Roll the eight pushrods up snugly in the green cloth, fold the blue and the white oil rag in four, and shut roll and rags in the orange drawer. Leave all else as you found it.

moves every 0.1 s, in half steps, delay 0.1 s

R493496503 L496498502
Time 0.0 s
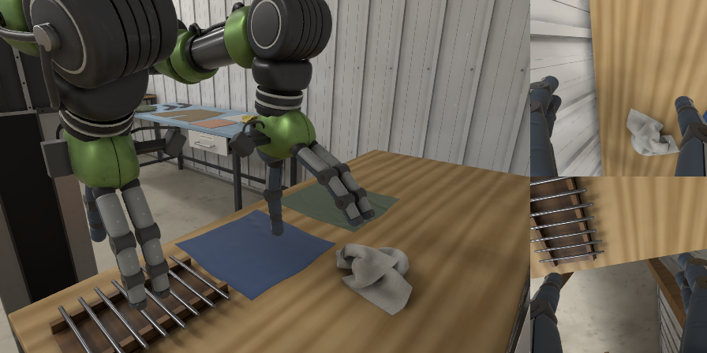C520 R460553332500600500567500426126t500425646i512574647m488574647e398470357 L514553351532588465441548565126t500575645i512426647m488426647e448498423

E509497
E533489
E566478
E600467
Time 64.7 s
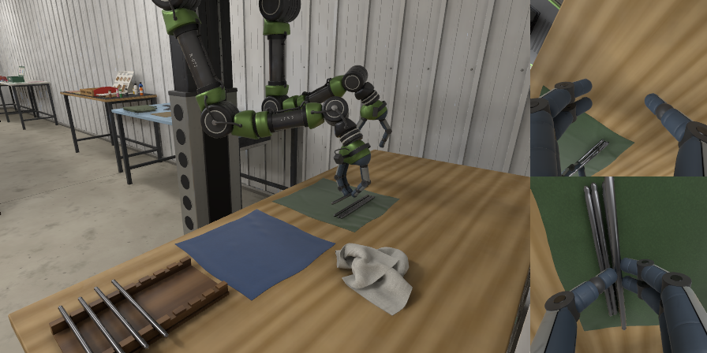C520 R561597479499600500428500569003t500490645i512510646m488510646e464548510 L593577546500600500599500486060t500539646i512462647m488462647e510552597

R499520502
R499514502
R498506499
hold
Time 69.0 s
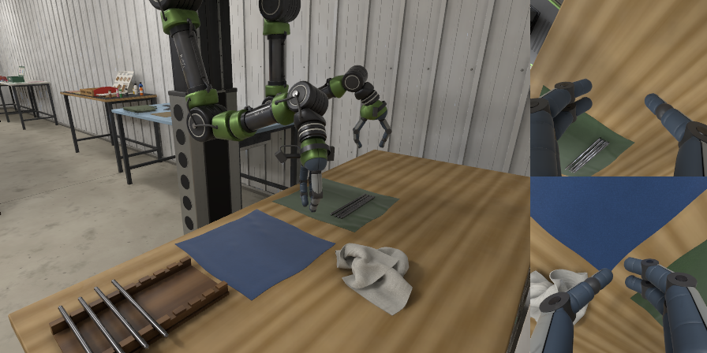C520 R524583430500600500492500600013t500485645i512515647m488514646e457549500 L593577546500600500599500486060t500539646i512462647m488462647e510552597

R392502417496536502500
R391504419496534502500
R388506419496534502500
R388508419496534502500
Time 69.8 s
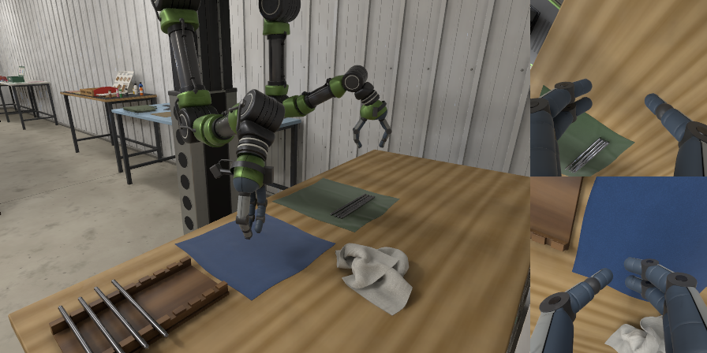C520 R489585403498600496531504595013t500485645i512515647m488514646e451549494 L593577546500600500599500486060t500539646i512462647m488462647e510552597

R388506419496532502500
R390508420496534502500
R390508420496534502500
R390508423496532502500
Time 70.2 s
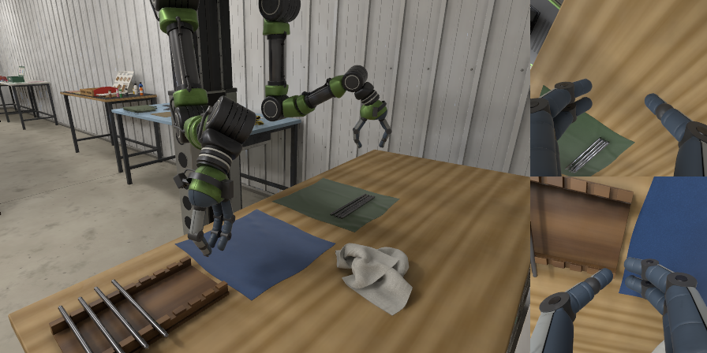C520 R471587390497600495548506588013t500485645i512515647m488514646e449547488 L593577546500600500599500486060t500539646i512462647m488462647e510552597

R393510423495530504500
R401516429495528504500
R411524436495524504500
R426530445496520502500
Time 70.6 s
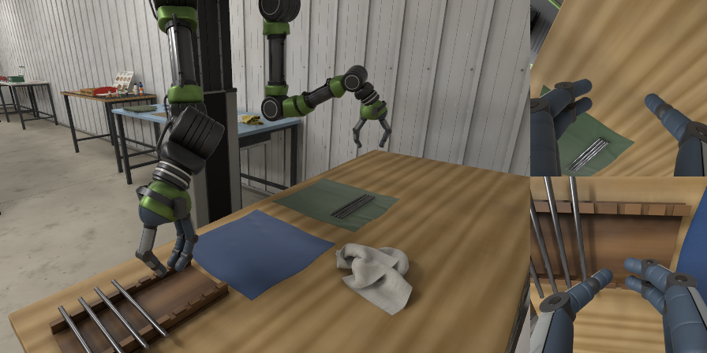C520 R454589377495600494561508578013t500485645i512515647m488514646e447544479 L593577546500600500599500486060t500539646i512462647m488462647e510552597

R441534456496514502500
R457530468496510502500
R470522480
R483512490497504500500
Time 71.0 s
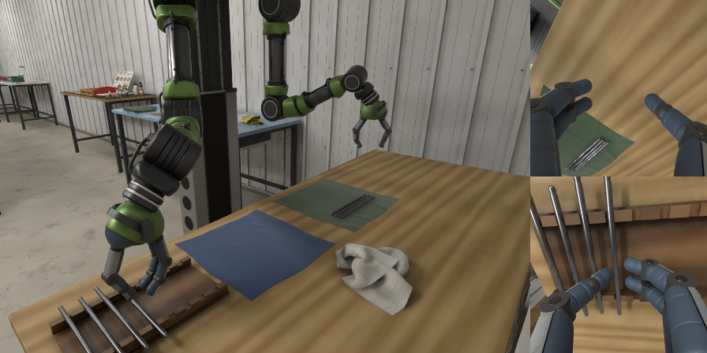C520 R445595370493600493568510573013t500485645i512515647m488514646e445541472 L593577546500600500599500486060t500539646i512462647m488462647e510552597

hold
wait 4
R500498503
R502496504
hold
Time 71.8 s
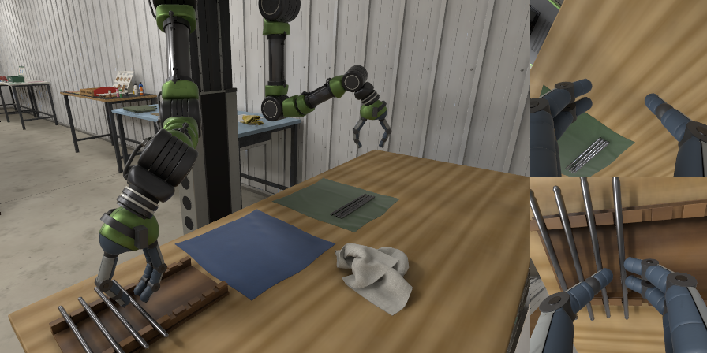C520 R443596369493599492569510572013t500485645i512515647m488514646e444541471 L593577546500600500599500486060t500539646i512462647m488462647e510552597

hold
R500498503
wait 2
R500502503
R500508503
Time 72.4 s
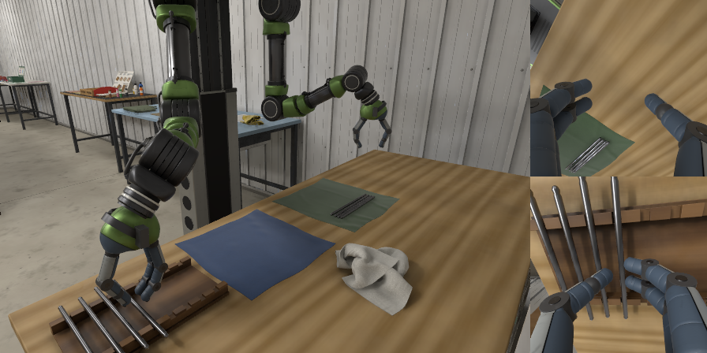C520 R444596369493599492569510572013t500485645i512515647m488514646e444541471 L593577546500600500599500486060t500539646i512462647m488462647e510552597

R500516503
R500522503
R500522503
R499518504
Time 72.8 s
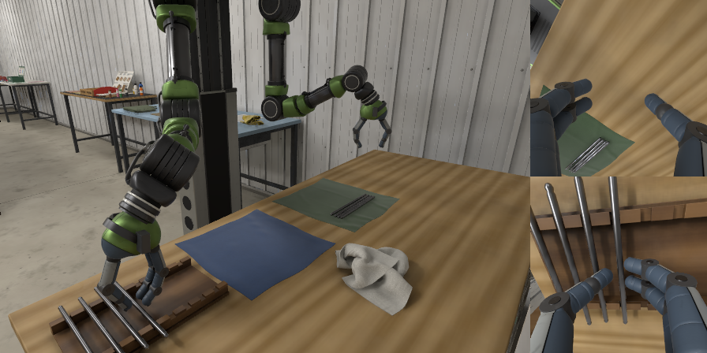C520 R444599369493599492568510572013t500485645i512515647m488514646e445541471 L593577546500600500599500486060t500539646i512462647m488462647e510552597

R500510503
hold
hold
hold
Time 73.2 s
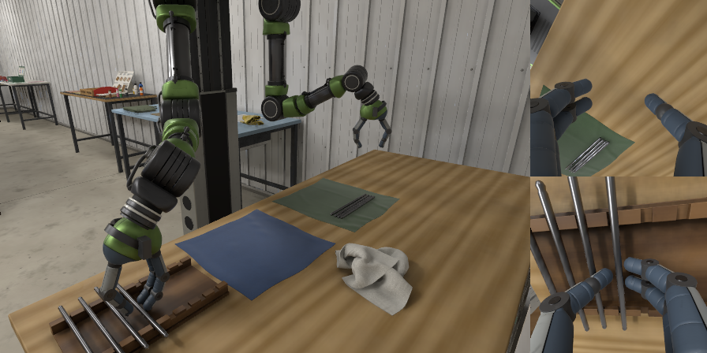C520 R444601369493599492569510572013t500485645i512515647m488514646e445541471 L593577546500600500599500486060t500539646i512462647m488462647e510552597

Rt500504500i500496500m500496500
Rt500505500i500495500m500495500
Ri500495500
Rt500505500i500495500m500495500
Rt500502499i500498499m500499499
Rt500507497i500495498m500495498
